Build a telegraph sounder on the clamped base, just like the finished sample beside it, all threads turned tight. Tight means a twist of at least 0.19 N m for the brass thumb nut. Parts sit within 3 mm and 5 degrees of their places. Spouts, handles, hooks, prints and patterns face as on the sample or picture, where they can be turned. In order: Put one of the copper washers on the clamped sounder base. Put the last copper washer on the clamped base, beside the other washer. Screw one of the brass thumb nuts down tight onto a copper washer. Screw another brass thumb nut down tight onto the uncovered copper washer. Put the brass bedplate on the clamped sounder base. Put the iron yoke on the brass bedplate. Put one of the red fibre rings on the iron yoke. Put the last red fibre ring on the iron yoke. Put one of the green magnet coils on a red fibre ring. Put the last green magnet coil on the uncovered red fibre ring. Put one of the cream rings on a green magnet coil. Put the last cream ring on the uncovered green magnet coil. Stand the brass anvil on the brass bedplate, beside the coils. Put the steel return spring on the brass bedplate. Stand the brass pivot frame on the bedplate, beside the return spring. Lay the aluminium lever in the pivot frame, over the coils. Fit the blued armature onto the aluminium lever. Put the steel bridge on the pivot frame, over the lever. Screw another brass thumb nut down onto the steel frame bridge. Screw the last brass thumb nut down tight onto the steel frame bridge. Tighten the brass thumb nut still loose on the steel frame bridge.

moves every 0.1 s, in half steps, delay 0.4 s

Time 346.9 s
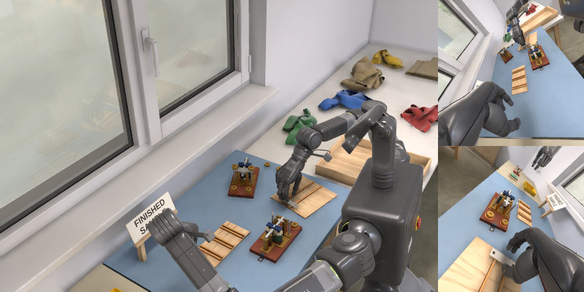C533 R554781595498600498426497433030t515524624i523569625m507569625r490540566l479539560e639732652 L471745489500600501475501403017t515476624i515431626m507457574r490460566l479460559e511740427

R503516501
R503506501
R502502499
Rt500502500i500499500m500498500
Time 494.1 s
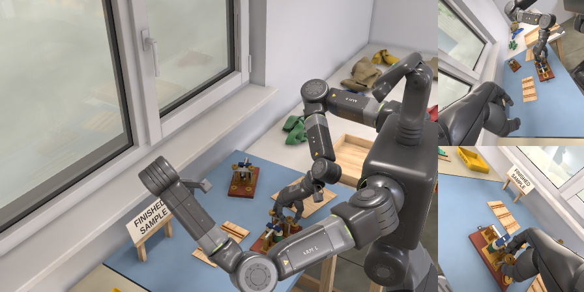C533 R547768549499600500404499527020t515524625i524558626m506562624r490540566l479539559e576694617 L471707488500600501475501403017t515476624i515431626m507457574r490460566l479460559e512707437

R512508505500524496500t502523494i498490496m499493497r500500497l500500498e488510484
R513506506501524497500t503532489i497485494m499486494l501500497e490516483
R511506507501526497500t504532487i497486494m499484493r500500497e491518485
R511506510501526497500t503529488m498482493r500500497l501501497
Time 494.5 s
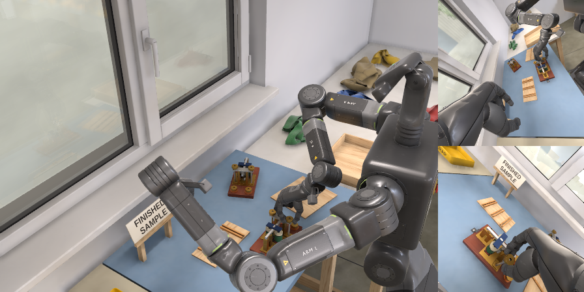C533 R547768549498600500409499541020t515524625i524557626m507562625r490540566l479539559e573696614 L471707488500600501475501403017t515476624i515431626m507457574r490460566l479460559e512708437

R511506510501526497500r500500497
R512506509502526496500i497490496m498484494r500500497l500500498
R513506511502526496500t501528489i497491496m500485494r500501497l500500498
R513506511502524496500
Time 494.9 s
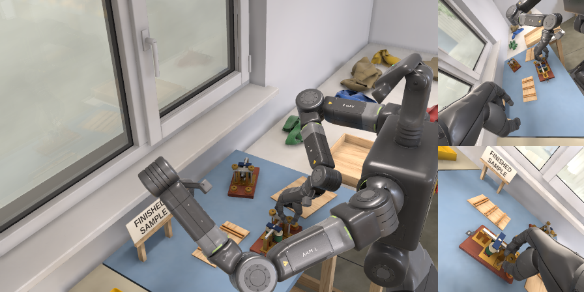C533 R547768548498600499417499556011t516531624i524552624m507562624r490540563l479539557e571699611 L471707488500600501475501403017t515476624i515431626m507457574r490460566l479460559e512708437

R514506508500522496500t500527489r500501498l500501498
R514506508500516496500
hold
Rt501526490i498491496r500501499l500501499
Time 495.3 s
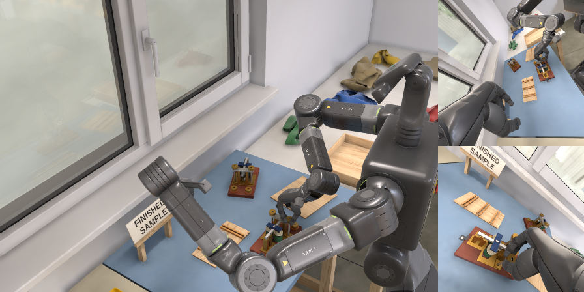C533 R547768549498600499428499569010t517531624i523551624m506562624r490540559l479540553e570702608 L471707488500600501475501403017t515476624i515431626m507457574r490460566l479460559e512708437

hold
Rt500520493i499494497m499488495
R515506510502500496500t500507498i500498499m500496499
Rt500499500i500501500m500501500r500499501l500499501
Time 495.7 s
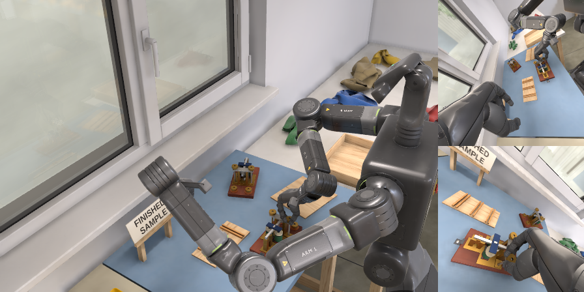C533 R547768548498600499434500575011t515531624i523551624m507563624r490542557l478541552e569704607 L471707488500600501475501403017t515476624i515431626m507457574r490460566l479460559e512708437

R514506508501498497500t500499500i500501500
R514506508501498497500t500499500i500501500m500502501
R512504509502498496500t500498500i500502500m500503501
R511504507502496496500t499495500i500507500m500506501r500500501l501500501
R511504507501484497500t499493500i500515501m499511502r500499503l500500503
R511504507501472497500t499496500i500516500m499512502r500499506e507482516
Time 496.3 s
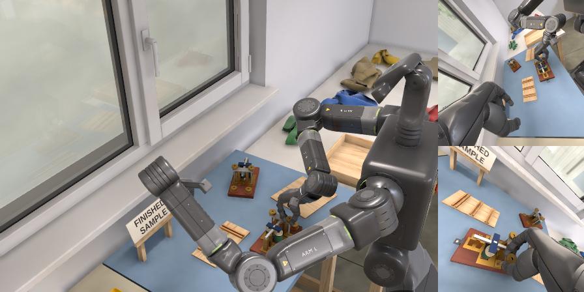C533 R547768549498600499433500574015t516529624i524553624m507564624r490541558l478541552e569704607 L471707488500600501475501403017t515476624i515431626m507457574r490460566l479460559e512708437

R511504510502468499500t500499500i499517500m499513502l500500503e508476518
R506504510502466499500t500501500i498514500m500512503r500501503
R505504509503444498500m500511503r500500502l500500502
R505504509502424496500t500504500i499503501m501505503r500500502l501498503e535460551
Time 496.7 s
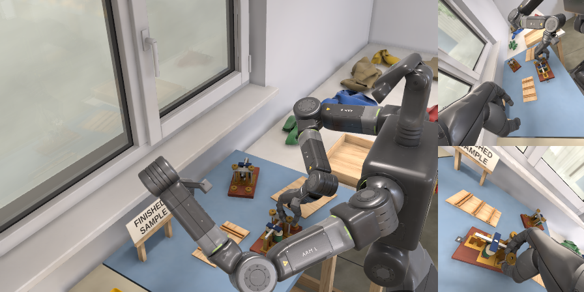C533 R547768548499600499427500568027t515523624i524562625m506568623r491540560l478541554e570702609 L471707488500600501475501403017t515476624i515431626m507457574r490460566l479460559e512708437

R506504506501432497500t500505500i501498501m501500502e535464547
R507504503499456498500t500505500i501496501m501498502l501499502e525476530
R507504500499478498500t500499500i501496500m501498502
Ri500495500m500498502
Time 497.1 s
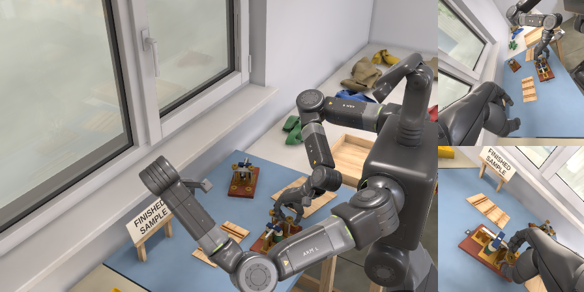C533 R548768549499600500406499533037t515524624i523578625m505573623r491540565l478540558e575695616 L471707489500600501475501403017t515476624i515431626m507457574r490460566l479460559e512708437

R507504503501500497500i500494500m500497501
R509506504501504497500i500495500m500497501
R509506504i500495500m500497501
R509506504501506497500i500495500m500497501
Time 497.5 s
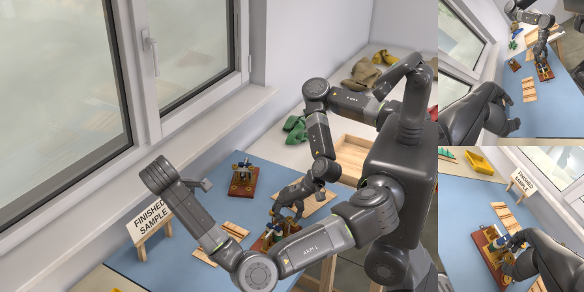C533 R547768549499600500401499513031t515525625i524573625m506569624r491540566l479539560e578691620 L471707488500600501475501403017t515476624i515431626m507457574r490460566l479460559e512707437

R511506503501514497500i500495500m500497501
R511506503501520497500i500494500m500497501
R509506504500524496500i500494500m500497501
R509506504500524496500i500494500m500497501
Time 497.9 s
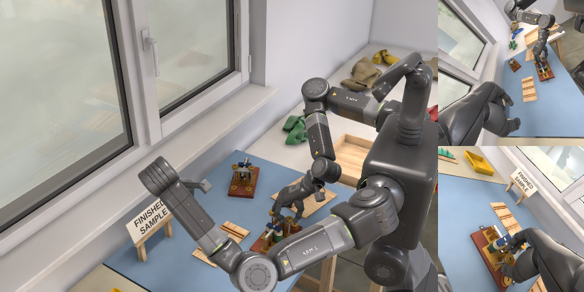C533 R547768549499600500401499515028t515524625i524567626m506566624r491540566l479539560e577692619 L471707488500600501475501403017t515476624i515431626m507457574r490460566l479460559e512707437

R509506504501524497500m500497501
R512506505501524497500i500497500m500497501e486512480
R512506505501524497500m500496501
R513506506501526497500m500495500
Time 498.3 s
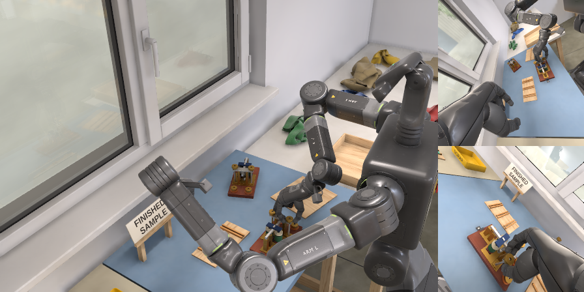C533 R547768549499600500404499529022t515524625i524560626m506563624r491540566l479539560e575695617 L471707488500600501475501403017t515476624i515431626m507457574r490460566l479460559e512707437

R513508506500526496500m500494500
R513508506500524496500t500506499i499497499m499497499
R515510505500524496500t501516496i498493497m499493496r500501498l500500498
R515510505502524496500t502526492i498488495m498487494r500500497l500500497
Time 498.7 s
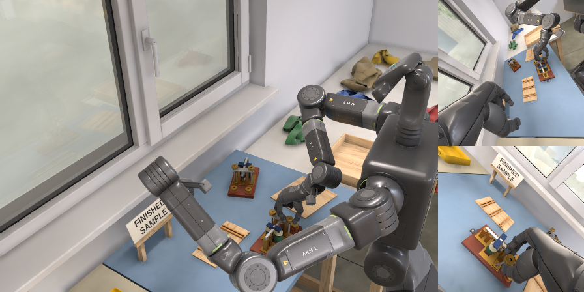C533 R547768549498600500410499544020t515524625i524556626m507562626r491540566l479539560e572697613 L471707488500600501475501403017t515476624i515431626m507457574r490460566l479460559e512708437

R513508506502526496500t503531488i497486494m498485493
R514506508501526497500t502528489m499485494r499500497l501501497
R514506508500524496500m499484494r499500497
R515506510501522495500r500500497l501501498e495512487
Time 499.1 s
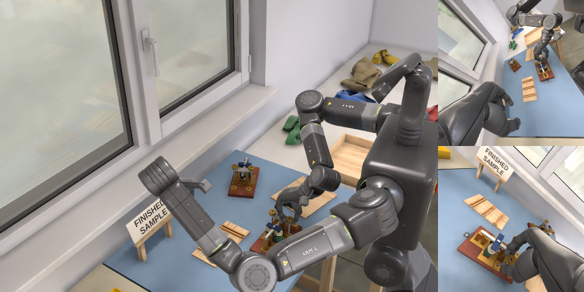C533 R547768549498600499419499559015t515528624i523554625m507561624r491540565l479539558e571700610 L471707488500600501475501403017t515476624i515431626m507457574r490460566l479460559e512708437

R517506509502516496500t501526490r500501497l500500498
hold
Rt501527490i498488495m500483494r500501497l500500498
Rt495522491i498488495m500483493l500501498
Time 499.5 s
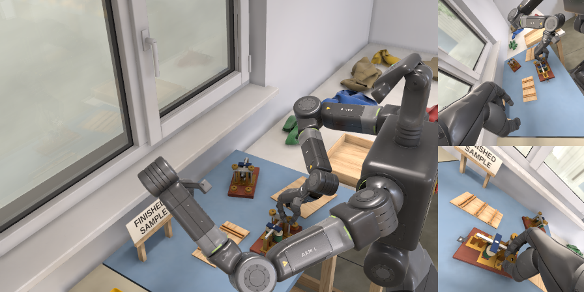C533 R546768548498600499430500572010t516531623i522551624m506562624r490540561l479540555e569703607 L471707488500600501475501403017t515476624i515431626m507457574r490460566l479460559e512708437

Rt496516494i499491496m500487495
R522506506500498496500t497498500i500496498m499497499r500500501l500500501
Rt498492502i501500499m499502500
R522506506501496495500t498491502i500500499m499503500
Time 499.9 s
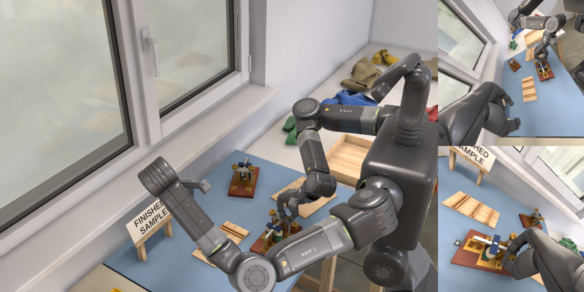C533 R546768549498600500434499575000t522540621i521549624m507560624r490541558l479540553e569703606 L471707488500600501475501403017t515476624i515431626m507457574r490460566l479460559e512708437

R519506505t497490503i500500499m499503500
Rt496489503i500500499m499503500
R516506507502496496500t494486503i500506500m499506501r500500501l500499501
R517506509502484496500t492485502i500513500m500509501r500500502l501498503
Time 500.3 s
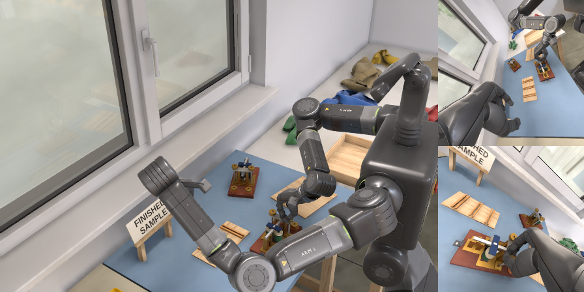C533 R546768549498600499434499575000t524543620i521552624m506561624r490541558l478540553e569703607 L471707488500600501475501403017t515476624i515431626m507457574r490460566l479460559e512708437

R515504510502472496500t493488502i501517501m501510502
R511504510502468499500t496496501i501518501m501510502r500500502l501499503
R507504508502464499500t499501500i502515501m501509502r500500502
R505506504501444497500l500500502e520462537
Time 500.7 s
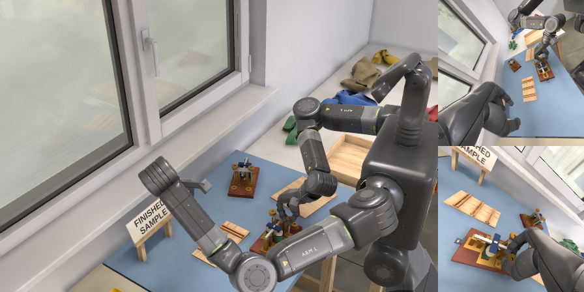C533 R547768548499600499429500571020t519527623i522558624m505566624r490541559l478539554e570703608 L471707488500600501475501403017t515476624i515431626m507457574r490460566l479460559e512708437

R503506505501424497500t500504500i501504501m501502502r500499505l500501503
R505504504501432497500t500505501i500498501m500498502
R507504503501454497500m500498502
Rt500499500i500495500m500498501
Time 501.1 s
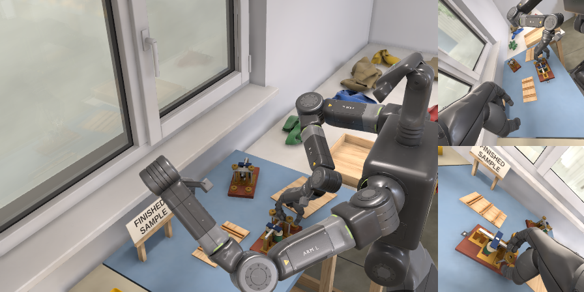C533 R548768549499600500415499553035t515523624i523574624m506572624r490541562l479538557e573697613 L472707489500600501475501403017t515476624i515431626m507457574r490460566l479460559e512708437

Ri500495500m501497501
Ri500495500
Ri500495500m500498501
R511504503499504498500i500495500m500498501
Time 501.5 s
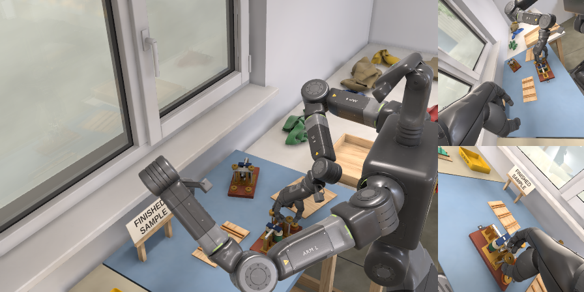C533 R547768549499600500401499515031t516526625i524574625m506568624r491540566l479539560e578692620 L471707489500600501475501403017t515476624i515431626m507457574r490460566l479460559e512708437

R511504503499506498500i500495500m500498501
R509504504501514497500i500495500m500497501
R509506504501520497500i500495500m500497501e486506485
R509506504501524497500i500495500m500497501e484508481
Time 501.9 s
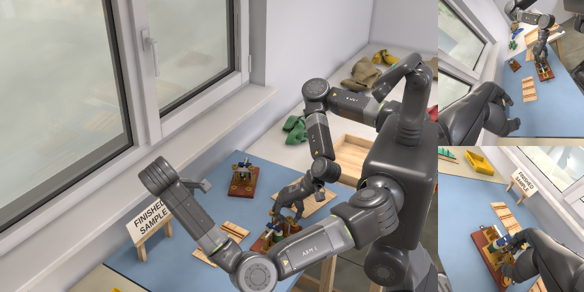C533 R547768549499600500401499515028t515524625i524568625m506565624r491540566l479539560e578692620 L471707488500600501475501403017t515476624i515431626m507457574r490460566l479460559e512708437

R509504504501524497500i500495500m500497501e486514480
R511506503501524497500i500496500m500497501
R512506505501524497500i500497500m500496501
R512506505500524496500
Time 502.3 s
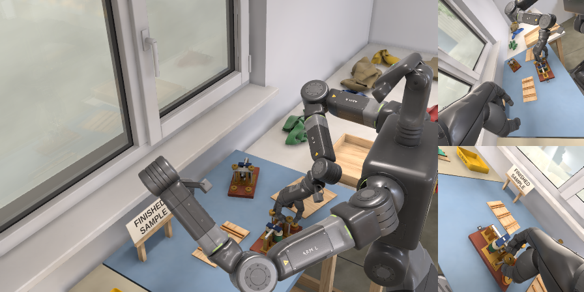C533 R547768549499600499403499525023t515524625i524561625m506562624r491540566l479539560e575693617 L471707488500600501475501403017t515476624i515431626m507457574r490460566l479460559e512707437

R512508505500524496500t500507499i499497499m499498499
R513508506501524497500t501519495i498492497m499492496r500500498l500500498
R515508505502526496500t503529491i498488495m499487494r500500497
R511506507502526496500t504530489i498487494m499485493l501500497
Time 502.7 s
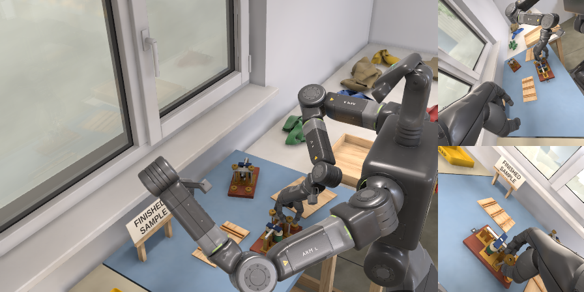C533 R547768549498600499409498541020t515524625i524557626m507561626r491540566l479539560e573696614 L471707488500600501475501403017t515476624i515431626m507457574r490460566l479460559e512708437

R511506507501524497500t503529489i497486494m499484493r500500497e492516482
R511506507501524497500m498483493r500500497l501501497e492512486
R513506506500524496500i497489495r500500497e493514484
R514506508501526495500t499526489r499500497l500500498
